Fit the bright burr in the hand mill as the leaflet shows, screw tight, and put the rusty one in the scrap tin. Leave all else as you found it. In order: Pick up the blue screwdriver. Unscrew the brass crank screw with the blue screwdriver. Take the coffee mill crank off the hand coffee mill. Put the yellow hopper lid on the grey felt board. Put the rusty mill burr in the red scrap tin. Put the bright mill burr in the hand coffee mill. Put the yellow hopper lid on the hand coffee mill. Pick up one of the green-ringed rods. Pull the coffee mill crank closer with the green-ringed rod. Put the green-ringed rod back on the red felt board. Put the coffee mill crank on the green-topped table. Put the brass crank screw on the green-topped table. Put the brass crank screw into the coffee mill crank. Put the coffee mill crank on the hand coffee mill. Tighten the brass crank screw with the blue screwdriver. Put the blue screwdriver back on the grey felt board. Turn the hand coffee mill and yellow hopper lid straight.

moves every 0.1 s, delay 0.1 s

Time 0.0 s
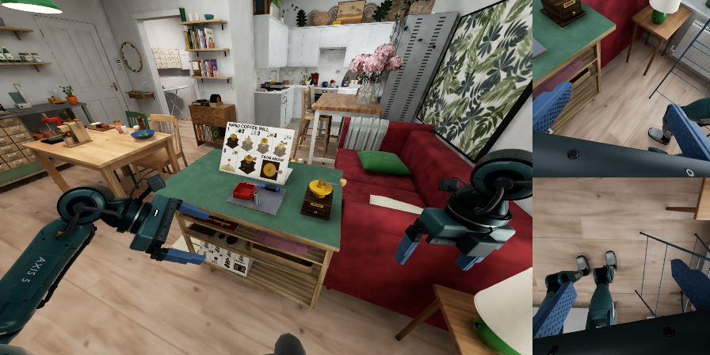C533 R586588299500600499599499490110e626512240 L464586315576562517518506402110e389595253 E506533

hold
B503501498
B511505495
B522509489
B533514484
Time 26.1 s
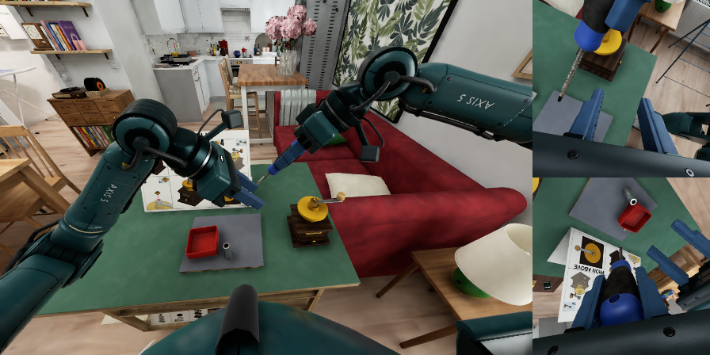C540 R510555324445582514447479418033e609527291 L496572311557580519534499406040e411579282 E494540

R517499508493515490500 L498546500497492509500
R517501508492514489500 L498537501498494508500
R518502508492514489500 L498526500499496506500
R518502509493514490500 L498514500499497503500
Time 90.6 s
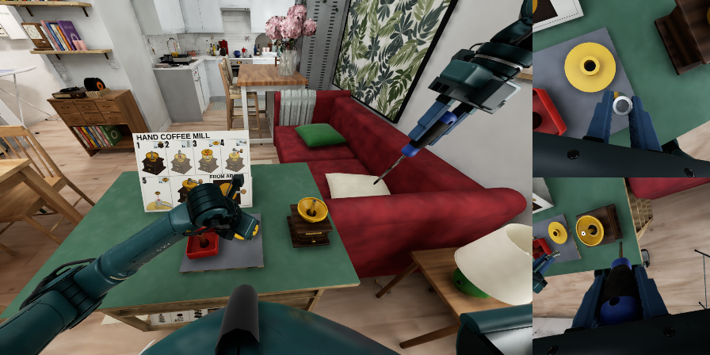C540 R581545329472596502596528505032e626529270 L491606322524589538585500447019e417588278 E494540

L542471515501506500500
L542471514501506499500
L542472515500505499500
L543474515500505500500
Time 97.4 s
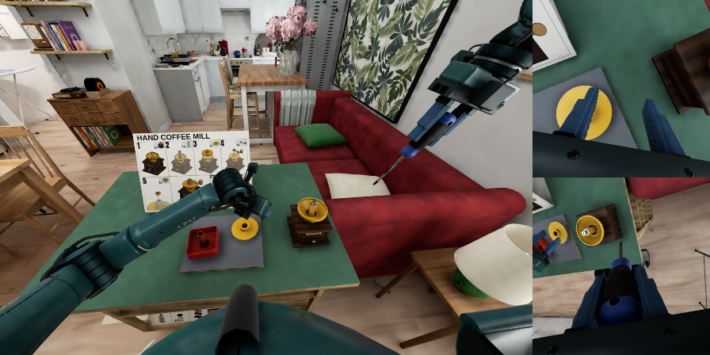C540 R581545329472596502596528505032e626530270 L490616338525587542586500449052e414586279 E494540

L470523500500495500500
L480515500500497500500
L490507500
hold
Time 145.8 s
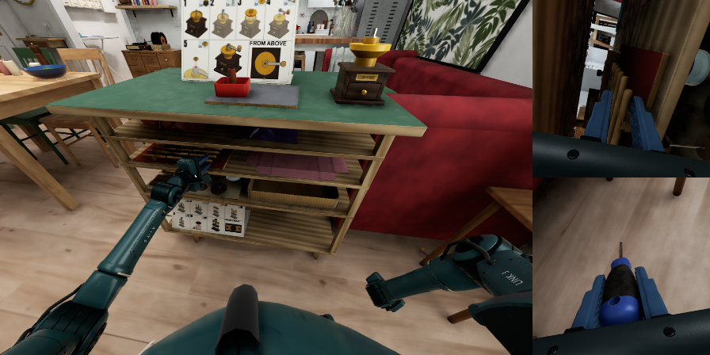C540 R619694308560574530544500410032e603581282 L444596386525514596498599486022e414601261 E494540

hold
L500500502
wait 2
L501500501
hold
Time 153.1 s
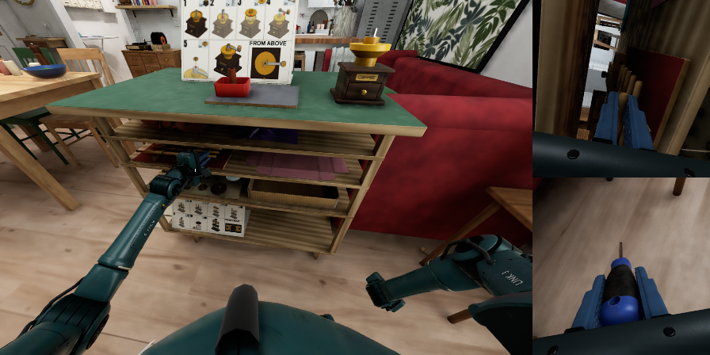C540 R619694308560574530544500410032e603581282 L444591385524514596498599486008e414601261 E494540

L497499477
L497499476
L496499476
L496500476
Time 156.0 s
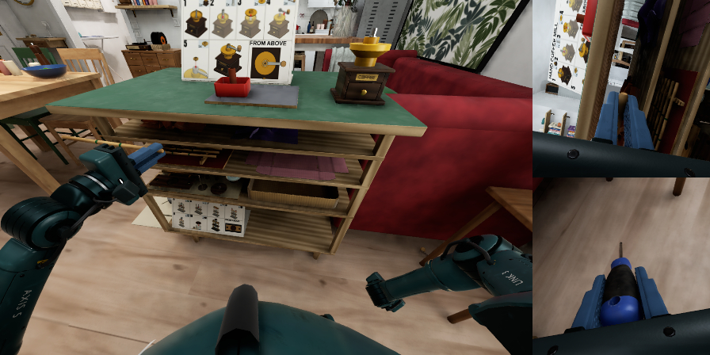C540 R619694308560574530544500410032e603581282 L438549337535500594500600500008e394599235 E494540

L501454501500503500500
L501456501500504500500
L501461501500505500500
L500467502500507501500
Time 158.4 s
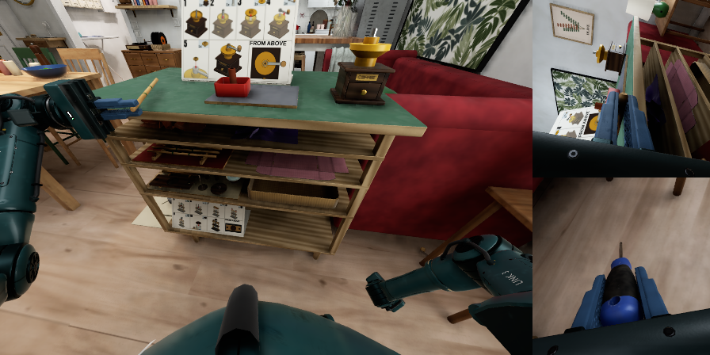C540 R619694308560574530544500410032e603581282 L430534345599500517500600500008e393573273 E494540

L500504500
hold
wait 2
L500500500
L500501500
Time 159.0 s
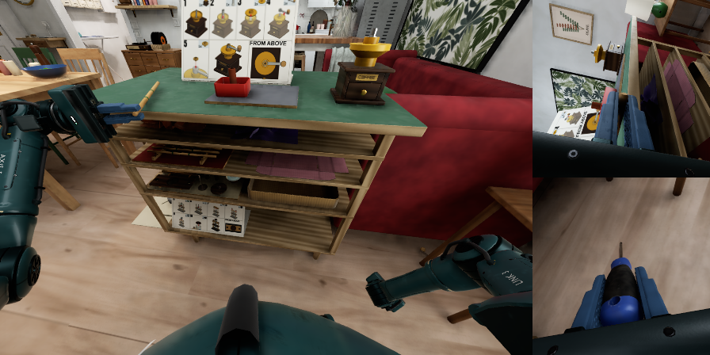C540 R619694308560574530544500410032e603581282 L430535345599500517500600500008e393573273 E494540

L500502500
L500503500
L500502500
L500502500
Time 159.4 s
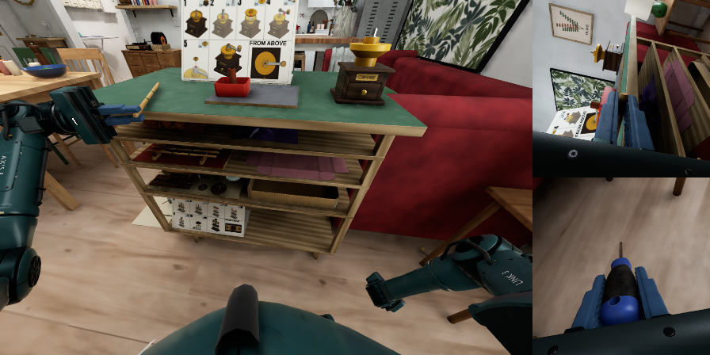C540 R619694308560574530544500410032e603581282 L430536345599500517500600500008e393574273 E494540

L500502500
L500503500
L500502500
L500502500
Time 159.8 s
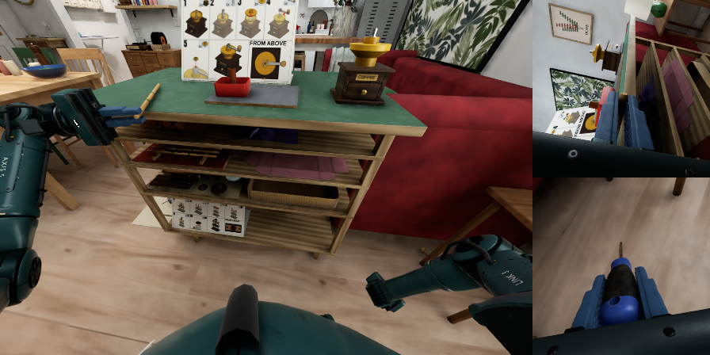C540 R619694308560574530544500410032e603581282 L430537345599500517500600500008e393574272 E494540

L500502500
L500503500
L500503500
L500500500
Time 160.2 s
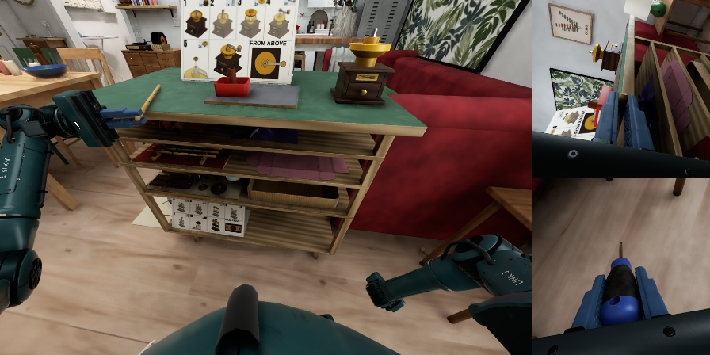C540 R619694308560574530544500410032e603581282 L430538345599500517500600500008e393575272 E494540

hold
hold
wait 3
L500500500500500500515
L500500500500500500510
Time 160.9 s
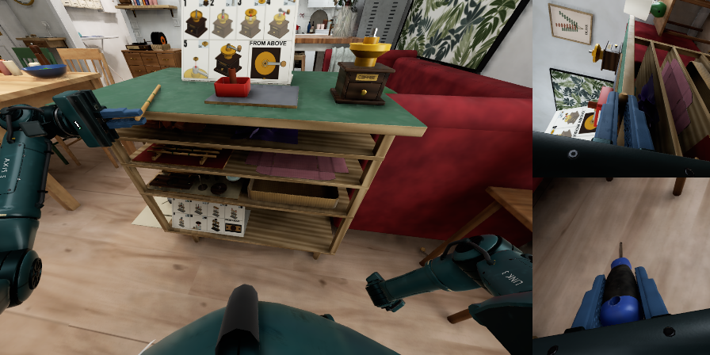C540 R619694308560574530544500410032e603581282 L430538345599500517500600500012e393575272 E494540

hold
hold
hold
hold
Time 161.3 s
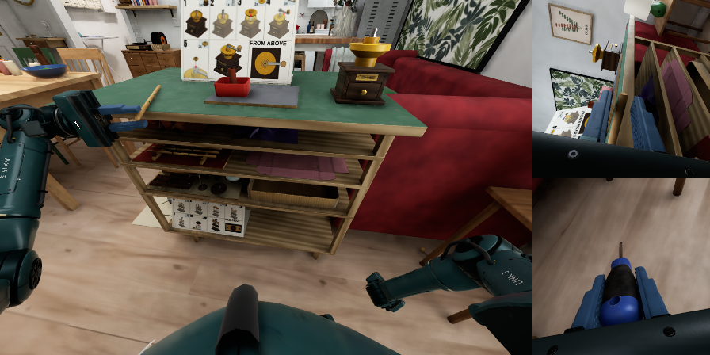C540 R619694308560574530544500410032e603581282 L430538345599500517500600500023e393575272 E494540

hold
hold
hold
L500500500500497500500
L500500500500494500500
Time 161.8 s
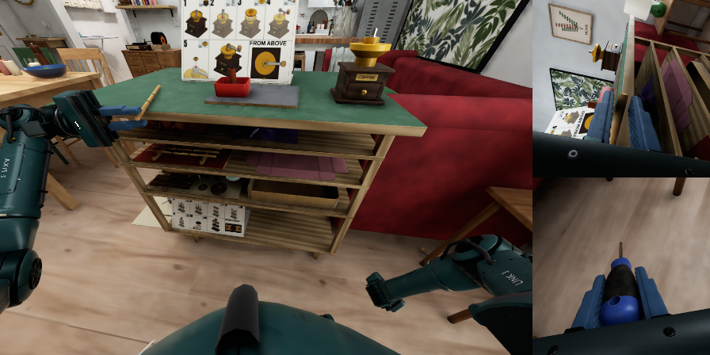C540 R619694308560574530544500410032e603581282 L430538345598500518500600500018e393575272 E494540

L500500500500489500500
L500500500500485500500
L500500500500483500500
L499500500500482500500
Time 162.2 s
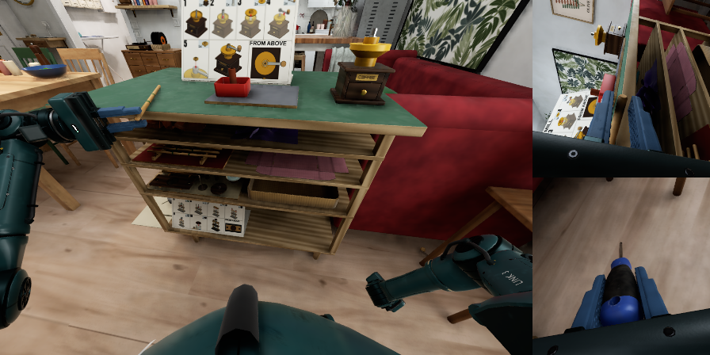C540 R619694308560574530544501410032e603581282 L430538345593500537500600500018e390580263 E494540

L500500500500482500500
L500500500500482500500
L500500501500482500500
L500500501500482500500
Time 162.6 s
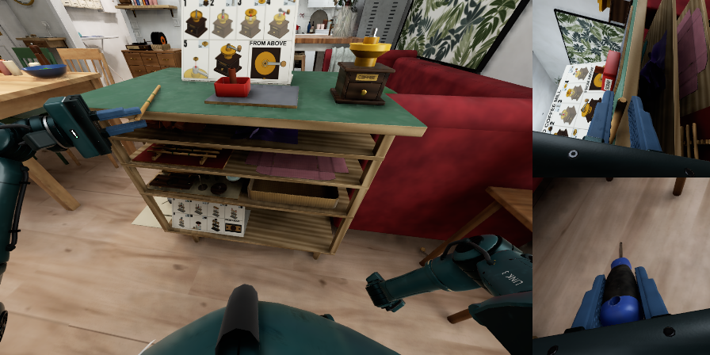C540 R619694308560574530544500410032e603581282 L430538345580501560499600500018e387585253 E494540

L500500501500482500500
L500500501500482500500
L499501501500482500500
L499501501500482499500
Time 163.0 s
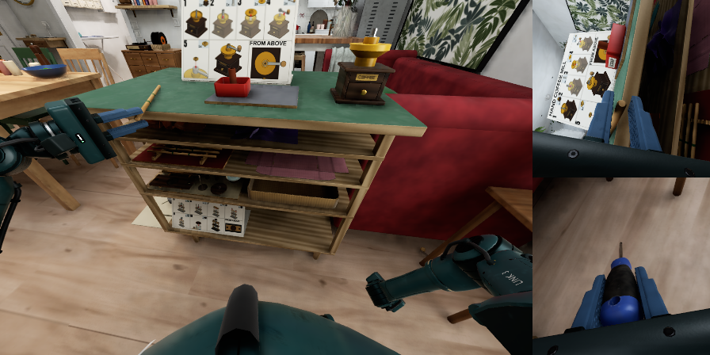C540 R619694308560574530544500410032e603581282 L430538346561501579499600500018e383585245 E494540

L500500501500482499500e500503493
L500500501500482500500
L499500502500482500500
L498501502500482500500
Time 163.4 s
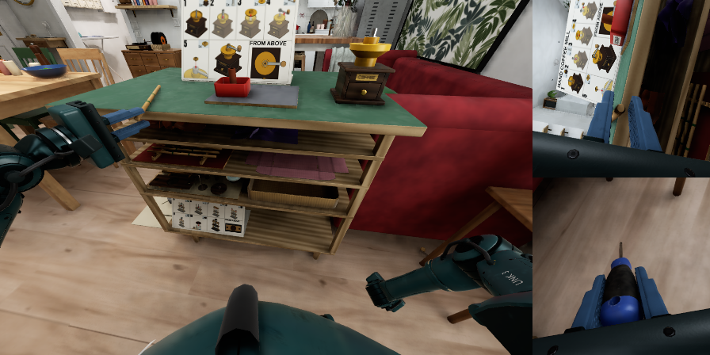C540 R619694308560574530544500410032e603581282 L430538346538500592500600500018e386588244 E494540

L498500502500482500500
L497500502500481500500
L497499502500483500500
L498499501500487500500
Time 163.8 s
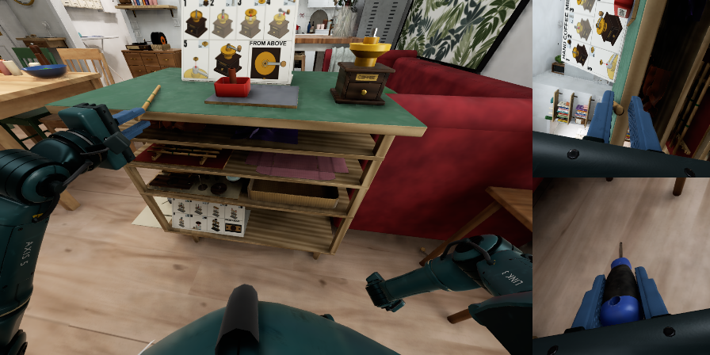C540 R619694308560574530544500410032e603581282 L429538347514500599500600500018e396595251 E494540

L498500500500492500500
L499500500
hold
hold
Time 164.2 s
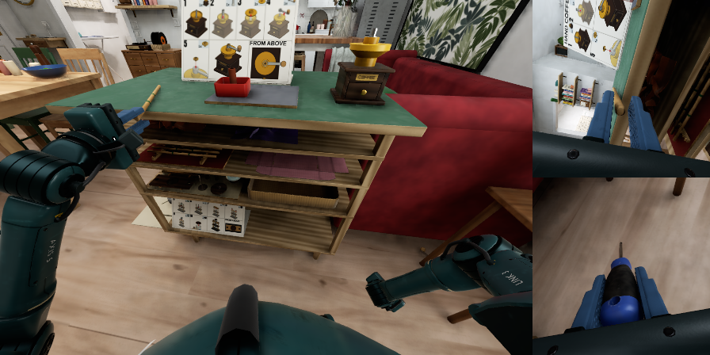C540 R619694308560574530544500410032e603581282 L429538347507500600500600500018e399597253 E494540

hold
L499500500
L498500500
L498500500
L498500500
hold
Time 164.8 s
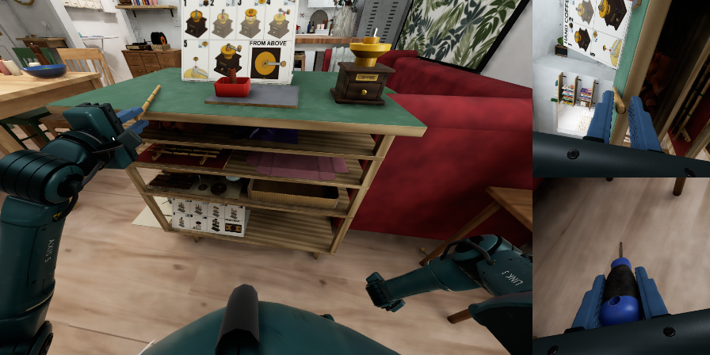C540 R619694308560574530544500410032e603581282 L428538347507500600500600500018e399596253 E494540

L499500500
L500500500500500500481
hold
hold
hold
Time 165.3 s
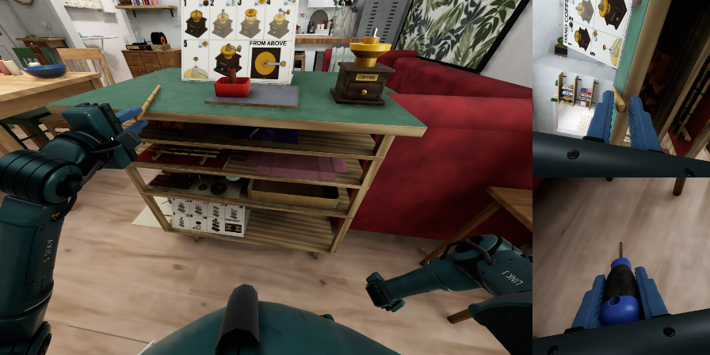C540 R619694308560574530544500410032e603581282 L428538347507500600500600500018e398596252 E494540

hold
hold
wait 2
L500497500
L500494500
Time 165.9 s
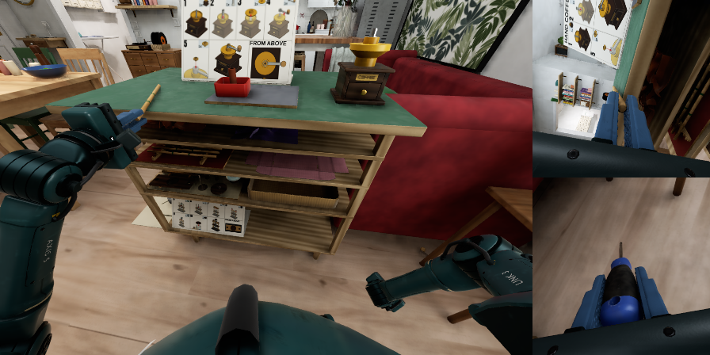C540 R619694308560574530544500410032e603581282 L428538347507500600500600500008e398596253 E494540

L500489500
L500487500
L500488500
L500492500
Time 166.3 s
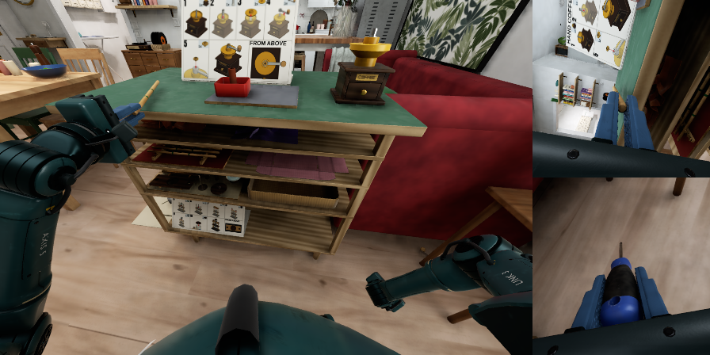C540 R619694308560574530544500410032e603581282 L428533347507500600500600500008e397593257 E494540

L500496500
hold
hold
R500499500 L500499500
R500497500 L500496500
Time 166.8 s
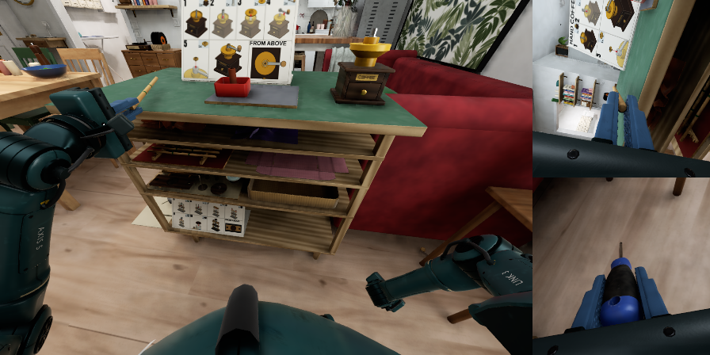C540 R619694308560574530544500410032e603581282 L428532347507500600500600500008e397593257 E494540

R500493500e500493500 L500493500e503495500
R500490500e499490500 L500490500e503492499
R500487500e498487500 L500487499e502488498
R500484500e500484500 L500485500e500485499
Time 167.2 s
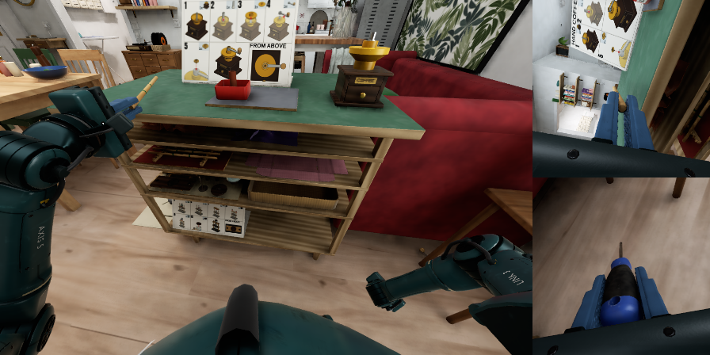C540 R619694308560574530544501410032e603580282 L428531347507500600500600500008e398592258 E494540

R500480500e500480500 L500480500e500481499
R500478500e500478500 L500478500e500478500
R500475500e502476500 L500475500e499476502
R500473500e503474500 L500474500e499476503
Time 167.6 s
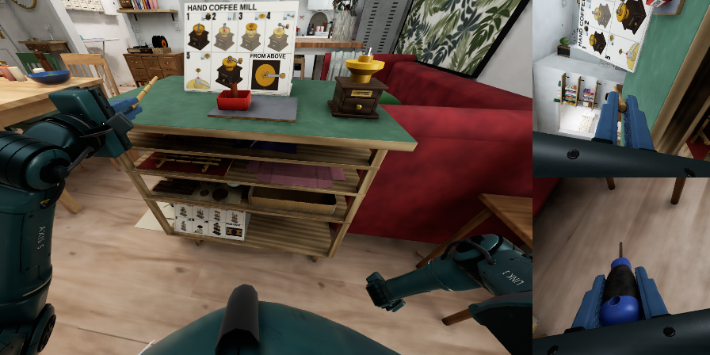C540 R619694308560574530544500410032e604579282 L428531347507500600500600500008e398592258 E494540

R500474500e503474500 L500474500e499475503
R500477500e500478500 L500477500e500478501
R500479500e499479500 L500479500e500479499
R500478500e500478500 L500478500e500478499
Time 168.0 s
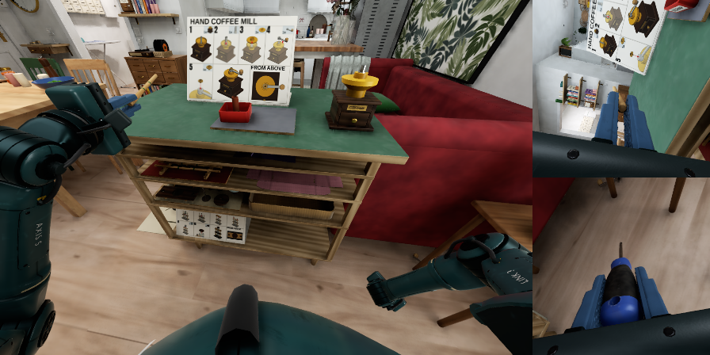C540 R619693308560574530544501410032e604578282 L428530347507500600500600500008e398591259 E494540

R500478499e500478500 L500477500e500478500
R500478500e500478500 L500477500e500478500
R500477500e500477500 L500478500e500478500
R500478500e500478500 L500479499e500479499
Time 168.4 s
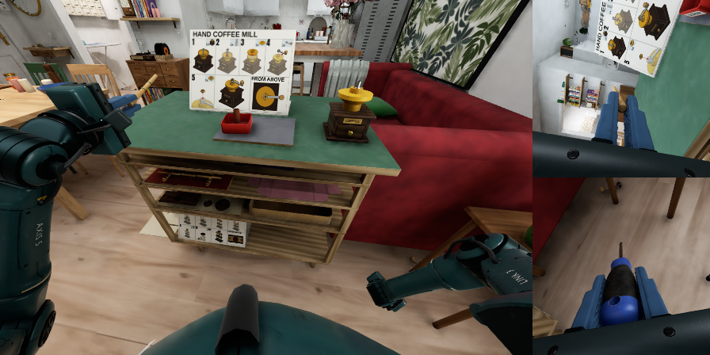C540 R619693308560574530544501410032e604578282 L428530347507500600500600500008e398591259 E494540

R500478500e500478500 L500478499e500479500
R500479500e500479500 L499479500e500479499
R500477500e500478500 L500478500e500478500
R500478500e500478500 L500479500e500478499
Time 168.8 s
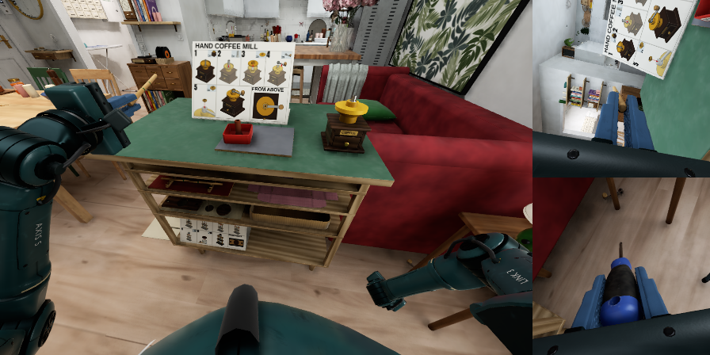C540 R619693308560574530544500410032e605578282 L428530347507500600500600500008e398591259 E494540

R500477500e500477500 L500477500e500478501
R500479500e500479500 L500478500e500479500
R500479500e500479500 L500479500e500479500
R500480500e499480500 L500480500e500480499
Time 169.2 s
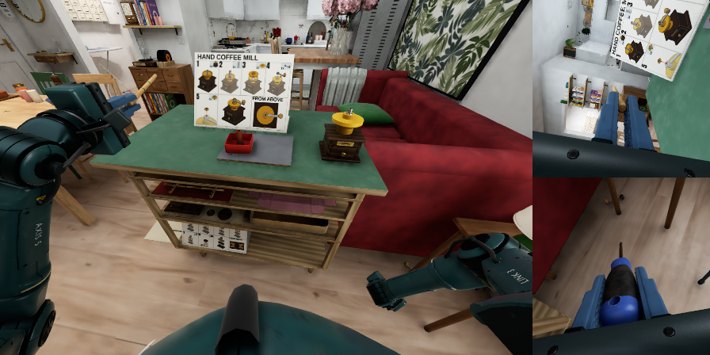C540 R619693308560574530544500410032e605578282 L428530347507500600500600500008e398591259 E494540

R500479500e499479500 L500480500e500480499
R500478500e500478500 L500478500e500478500
R500478500e500478500 L500478500e500478500
R500478500e500478500 L500477500e500478500
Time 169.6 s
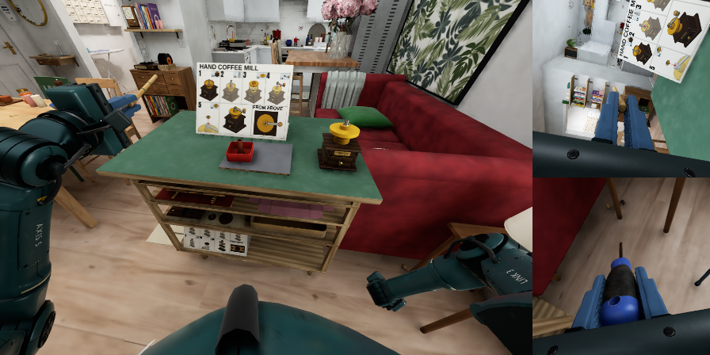C540 R619693308560574530544500410032e605578282 L428530347507500600500600500008e398591259 E494540

R500477500e500477500 L500477500e500478500
R500477500e501477500 L500477500e500477500
R500479500e500479500 L500479500e500479499
R500479500e500479500 L500479500e500479499
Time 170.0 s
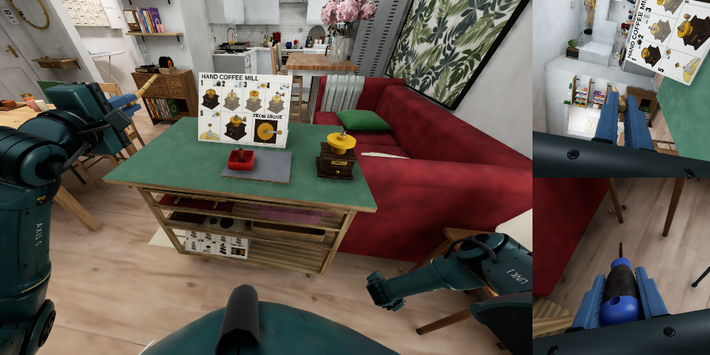C540 R619693308560574530544501410032e604578282 L428530347507500600500600500008e398591259 E494540

R500479500e500479500 L500479500e500479499
R500478500e500478500 L500479500e500479499
R500478500e500478500 L500478500e500479500
R500478500e500478501 L500477500e500478500
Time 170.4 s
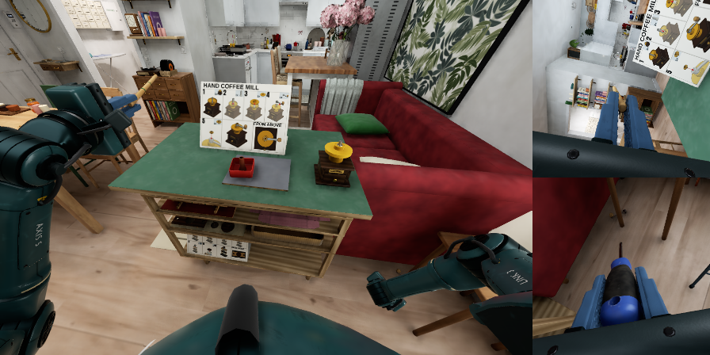C540 R619693308560574530544500410032e604578282 L428530347507500600500600500008e398591259 E494540

R500478500e500478500 L500478500e500479500
R500478500e500478500 L500478500e500479500
R500478500e500478500 L500479500e500479499
R500478500e500478500 L500479500e500479499
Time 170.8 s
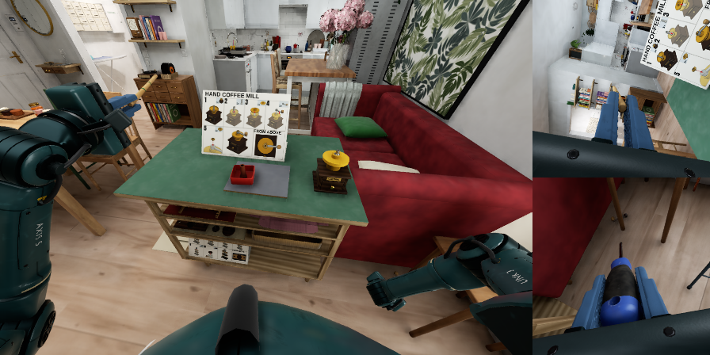C540 R619693308560574530544500410032e604578282 L428530347507500600500600500008e398591259 E494540

R500479500e500479500 L500479500e500479499
R500481500e499480500 L500480500e500480498
R500483500e497483500 L500483500e501482496
R500486500e496485500 L500487499e501485495
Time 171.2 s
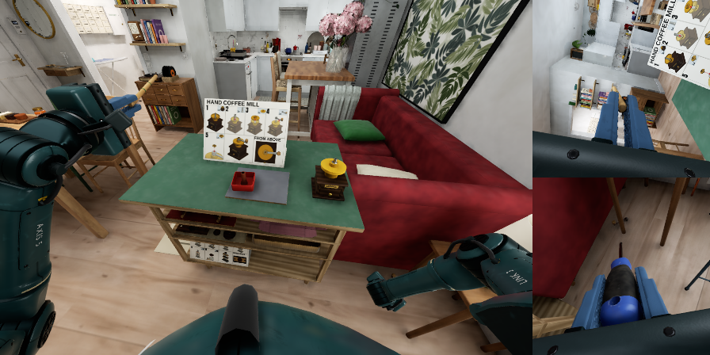C540 R619693308560574530544500410032e604579282 L428531347507500600500600500008e398592258 E494540

R500490500e498489500 L500490499e501490497
R500493500e500493500 L500493500e500494500
R500496500 Le500497501
hold
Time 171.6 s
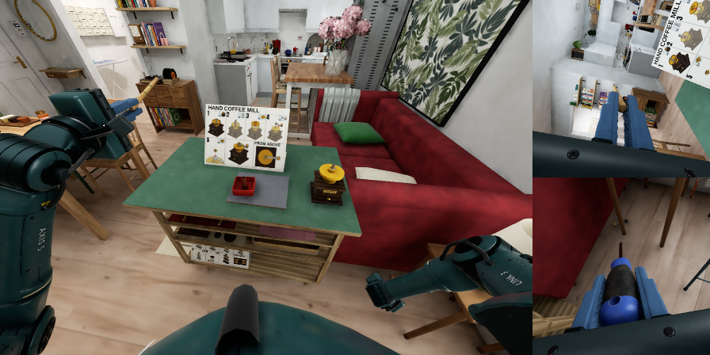C540 R619695308560574530544500410032e603581282 L428532347507500600500600500008e398593257 E494540

hold
R497499501 L497503498500499500500
R493500501500500501500 L494508494498498500500
R487500502500499503500 L489516489496497500500
